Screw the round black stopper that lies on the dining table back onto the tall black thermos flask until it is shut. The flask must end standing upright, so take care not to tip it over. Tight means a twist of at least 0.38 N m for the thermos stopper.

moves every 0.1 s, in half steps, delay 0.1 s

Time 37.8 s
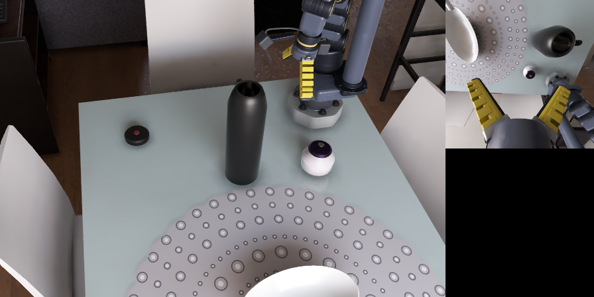C547 R543666452488599498484500599088e568607497

hold
R486504510
R464512521500504500500
R442522534500506500500
R426532545498508500500
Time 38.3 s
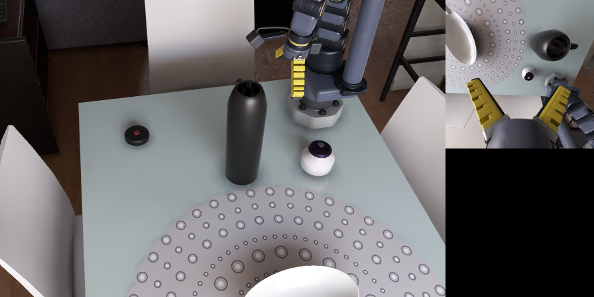C547 R538668455488599498485500599088e566607498

R418536551498510500500
R416538551500512500500
R418542551500512500500
R418544551498512500500
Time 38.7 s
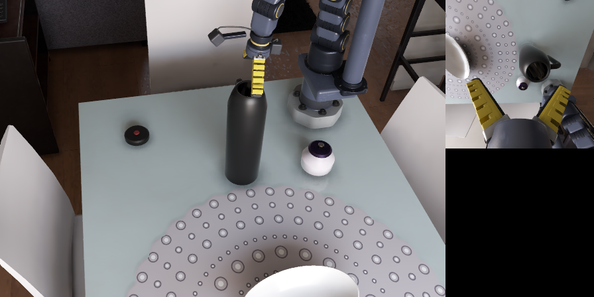C547 R520676466489599498493501600088e554609503

R419544548498512499500
R421548548498514499500
R421550546498514499500
R421554546500514498500
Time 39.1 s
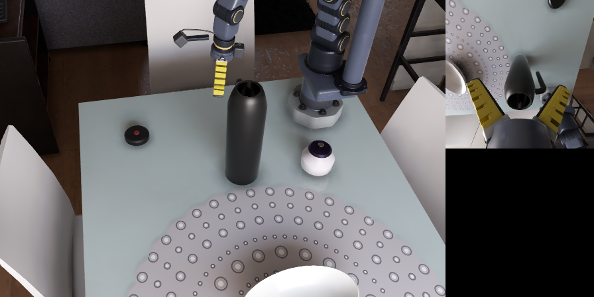C547 R502687477490599498503503600088e540614508

R423554547499514496500
R423556547499514496500
R424560545499516496500
R430562542500514498500
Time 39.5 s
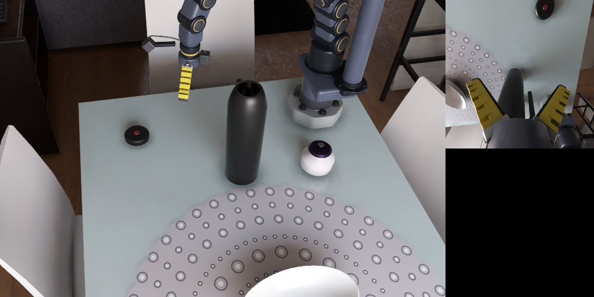C547 R482700488493600498516503599088e520626513

R430566542501514498500
R430566542501514496500
R434570541499514496500
R435574538500514498500
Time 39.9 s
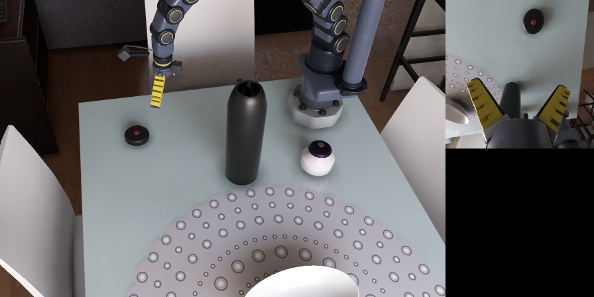C547 R469714496496600499525502597088e510636515

R440578533501512498500
R442580533500510498500
R451586528499510496500
R459592524501510496500
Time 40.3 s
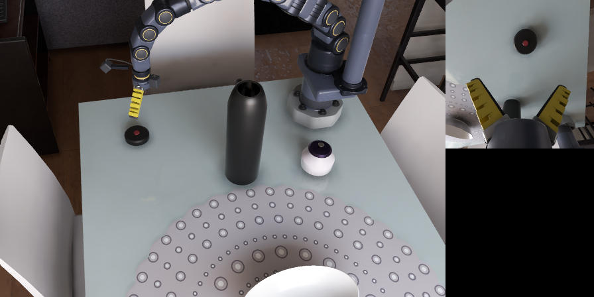C547 R455731504499600500534501594088e497653515

R469586516
R481574507500504500500
R492552500
R498528500
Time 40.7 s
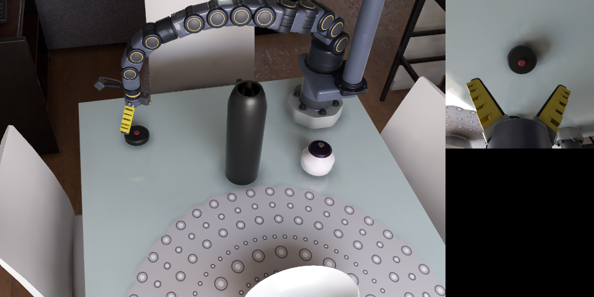C547 R449750508501600500538499592088e489673514

R500510500
hold
R500500498
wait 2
R497512503
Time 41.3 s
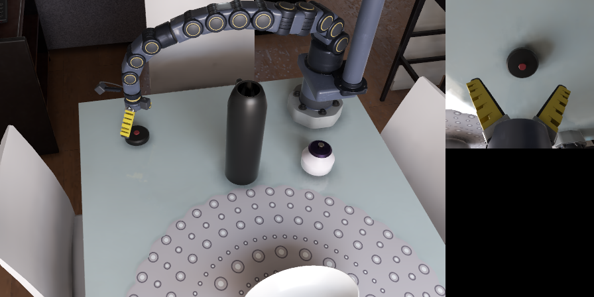C547 R449751508500600500538500592088e489674514

R492534510
R493548512
R496552507
R499544502
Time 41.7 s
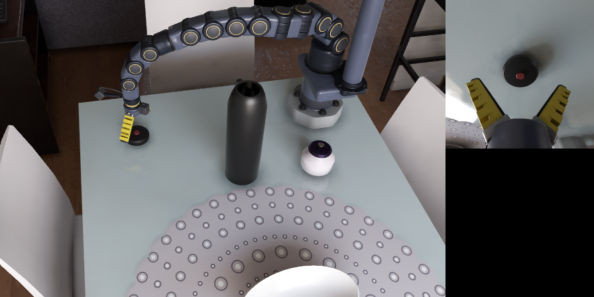C547 R448760509500600500538500592088e487682514

R500536502
R500522500
R500512500
hold
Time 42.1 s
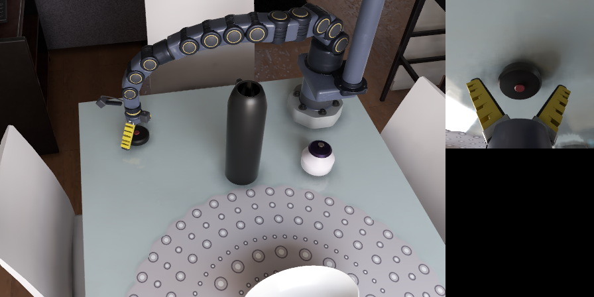C547 R448765510500600500538500592088e487687514

R500502500
R500500500500500500467
R500500500
hold
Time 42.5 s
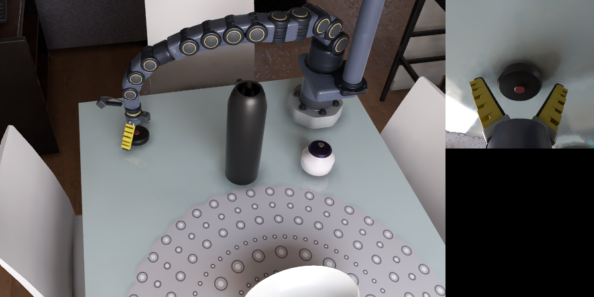C547 R448766510500600500538500592076e487687514

hold
hold
hold
R502472500
